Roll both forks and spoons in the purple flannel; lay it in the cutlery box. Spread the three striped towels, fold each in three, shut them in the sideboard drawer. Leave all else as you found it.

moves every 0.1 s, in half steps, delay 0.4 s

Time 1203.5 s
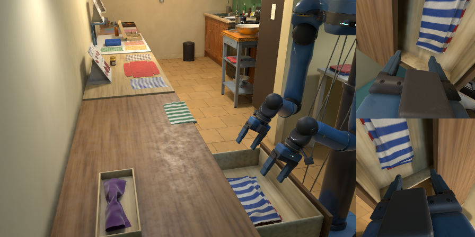C525 R573675543451586490415450483075e646654608 L585675483451586490585550517075e683655516

B500454501
B500449501
B500447501
B500450501
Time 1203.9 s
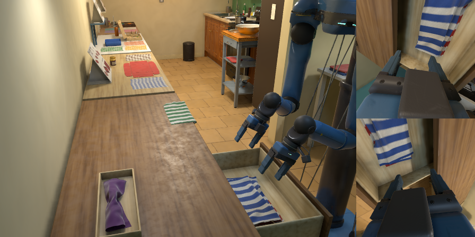C525 R572675549451586491415450483075e645654614 L584675489451586491585550517075e682655522

B500456501
B500464501
B500475501
B500488500
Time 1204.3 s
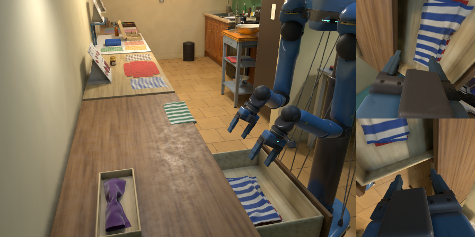C525 R567675573451586490415450483075e641654635 L580675513451586490585550517075e677655544

hold
hold
hold
hold
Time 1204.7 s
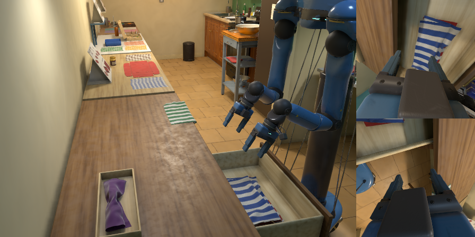C525 R565675587451586489415450483075e637654651 L577675527451586489585550517075e674655560

hold
hold
hold
hold
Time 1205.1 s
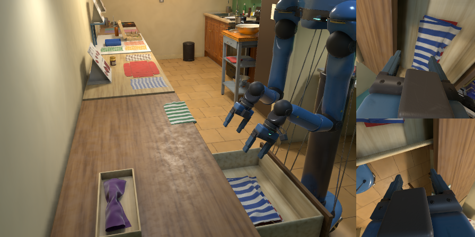C525 R565675585451586490415450483075e637654652 L577675525451586490585550517075e674655560

R496500509500500500485 L496500509500500500485
R489500524500500503500 L489498524499500502500
R481498546499500504500 L478498546499500504500
R472498567498500506500 L466498565500500507500
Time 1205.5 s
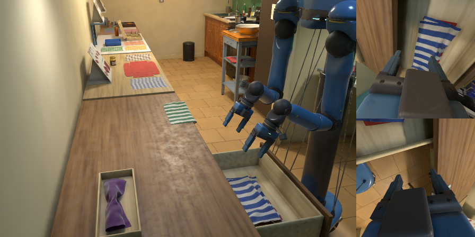C525 R565675586451586490415450483075e637654652 L577675526451586490585550517075e674655560

R465500584498500509500 L460500580498500509500
R461500591498502509500 L455500589498500509500
R460498593498502509500 L455500594498502509500
R459498594498500509500 L453498595498502509500
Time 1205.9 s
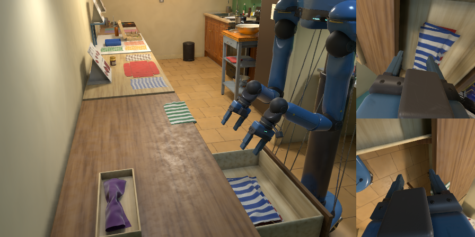C525 R562675593449585489416448483061e639655655 L573675533449585489584552517060e675655559

R459500594500500510500 L455500594501500508500
R461500596500502510500 L456500595500500510500
R461500596498502509500 L456500595498502509500
R461500596498500509500 L456500595498502509500
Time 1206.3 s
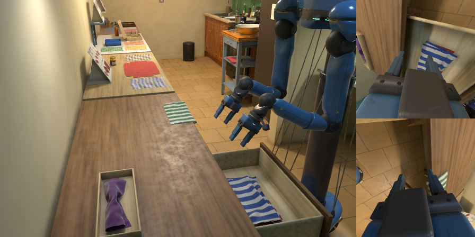C525 R552675616443581488420442484060e648655665 L562675556443581488580559516060e671655556

R461504596500500510500 L457502593500500507500
R461504596500502510500 L459504594500500507500
R462506597498502509500 L458504596498502509500
R464508598498500509500 L458506596498502509500
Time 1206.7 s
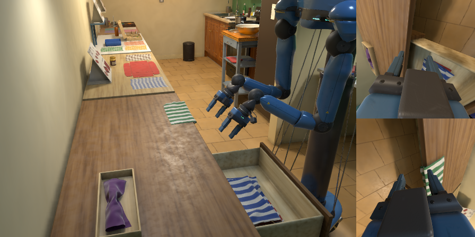C525 R543675638438577487424437485060e653655665 L553675577437577487575564515060e661655559

R464510598498500509500 L461510596500500507500
R462510597500502507500 L461512596501500508500
R461512596500502507500 L461512596501502508500
R459514594498500509500 L462512594498502509500
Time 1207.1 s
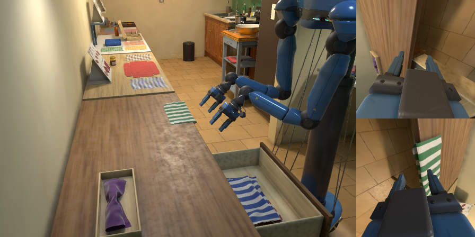C525 R535676660433573486429431486060e652655662 L543676599433573486571569514060e649653567

R457516593500500510500 L462514594498500509500
R455516589500502510500 L463518592498500509500
R457518578498502509500 L467518583498502509500
R461518566500500507500 L473518570500502507500
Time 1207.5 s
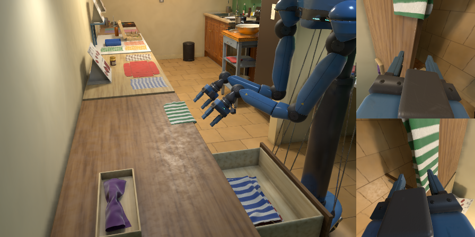C525 R528679679429569485433427487060e645655662 L536679618429569486567573514060e641650576

R471512546501500506500 L481514546501500506500
R481506526 L490508527500500503500
R493502510 L496504512
L499500502
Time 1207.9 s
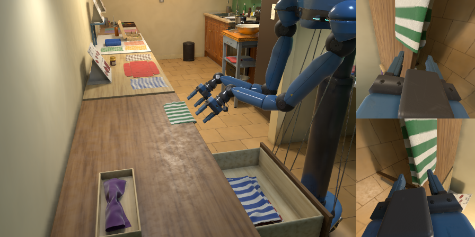C525 R517684699424563484438422488060e631654670 L527683639424563485562578512060e629639593

hold
hold
R498506499499500504510 L497504498499500504510
R496512499498500509500 L492508497498500506500
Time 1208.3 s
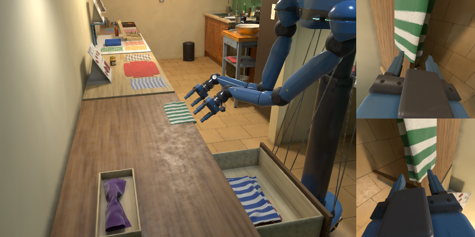C525 R514684703423562485439421488060e629653672 L526685643423562485561579512060e627636596

R491518498496500515500 L487512498498500509500
R485522496496500519500 L481514496498500513500
R482520497496500519500 L480516493496500515500
R480514497496500522500 L478512493497500518500
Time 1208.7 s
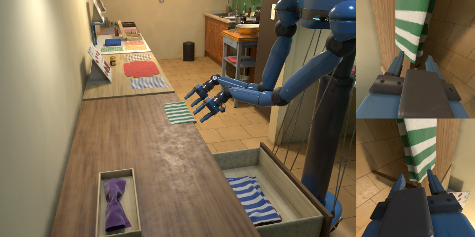C525 R514686703421559485442419488061e629653671 L525686643421560484559580512060e627636596

R475510496496500522500 L476508495496500519500
R475506496496500519500 L476506495497500518500
R480502497496500515500 L481502496498500513500
R485500496498502509500 L487500498497500510500
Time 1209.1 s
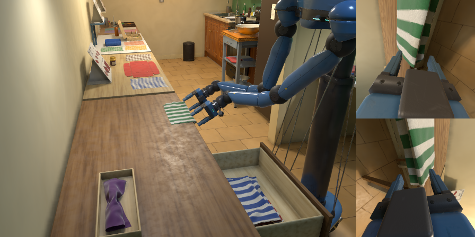C525 R510690702413546482455411491070e629653672 L520689642415550483549587510070e624633598

R492500497499502504500
hold
hold
hold
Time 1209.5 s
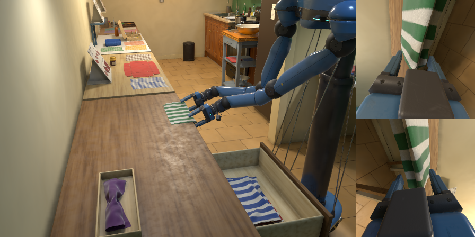C525 R505691702408535482465407493070e627653673 L516690641410540482540591508070e620628602

R500500500500500500482 L500502500500500500482
R497500498 L497504500
R494502498 L496504499
R496502499 L496504499
R496502499 L498504499
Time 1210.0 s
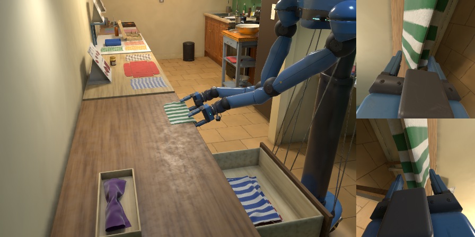C525 R505691701408534482466406494070e627653673 L516689641410539482538592508070e618626603

hold
R498500499 L500500500500500500500
hold
hold
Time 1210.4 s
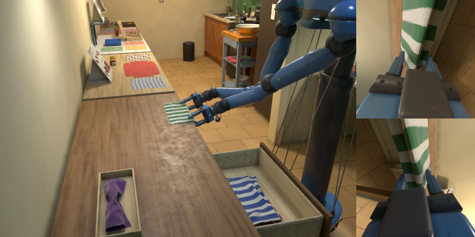C525 R504692701408534482466406494052e626652673 L515691641410539482538592508052e615621606

hold
L500500500
Le504506495
R502498501 L502498501
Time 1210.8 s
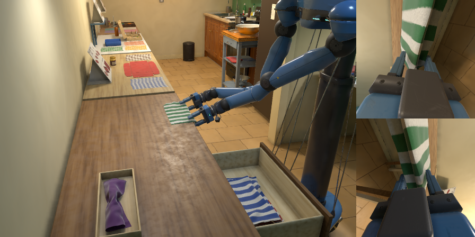C525 R503692701408534482466406494052e625652673 L515691641410539482538592508052e614620607

R504496501 L504496501
R509492502 L507492500
R512488501 L511492498
R510484503 L510486503
R510484503 L510484503
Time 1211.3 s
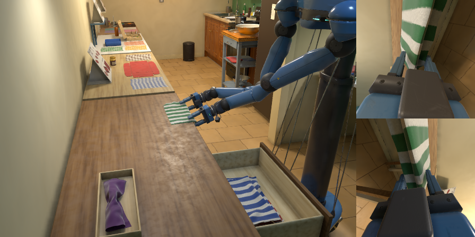C525 R504692701408534482466406494052e625653673 L515691641410539482538592508052e615621606

R509484502 L509484502
R507484500 L507484500
R503482500 L503484500
R498482499 L500486497
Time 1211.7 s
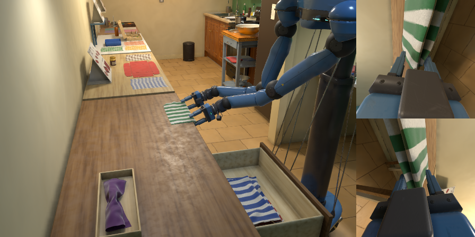C525 R506689701408534482466406494052e627653672 L517688641410539482538592508052e621629602

R496484499 L496484499
R494484498 L494488498
R494488498 L494490498
R494494498
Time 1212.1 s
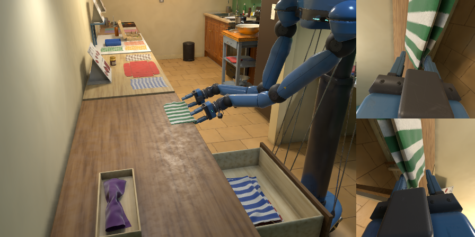C525 R507685701408534482466406494052e629653672 L518684641410539482538592508052e624633599

L500498500
R500498500 L500498500
hold
hold
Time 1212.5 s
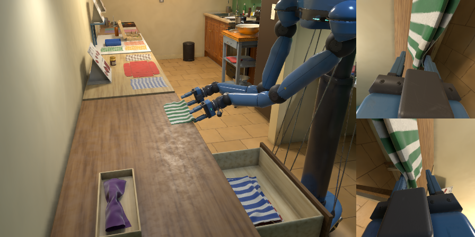C525 R506683701408534482466406494052e628653672 L517683641410539482538592508052e624634598

hold
R500500500500498500460 L500500500500500500460
R500500500500498500460 L500500500500500500460
R500498500500500500460 L500498500500500500460
L500498500500500500460
R500500500500500500463 L500500500500500500465
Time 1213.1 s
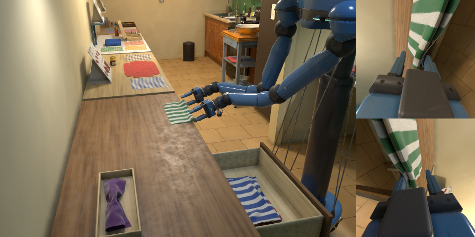C525 R505682701408534482466406493052e628653672 L517682641410539482538592508052e624634598

R500500500
hold
hold
hold
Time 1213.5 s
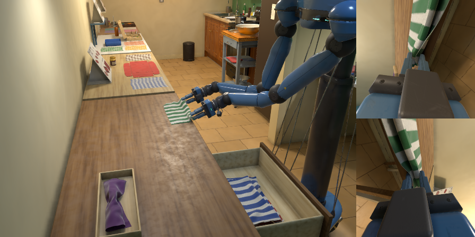C525 R505682701408534482466406493016e628653672 L517682641410539482538592508013e624634598

hold
hold
hold
hold
